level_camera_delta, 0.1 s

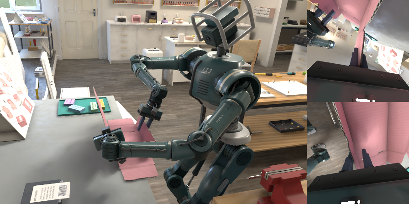R -21 641 1154, -35 93 -12, -89 -37 -26, 26. L -160 555 959, -20 24 95, -92 28 -27, 3. Base. Camera 688, 2 39 92, 100 -5 0

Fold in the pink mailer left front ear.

R501497502500500500499 L500500500499501500497 B500500500
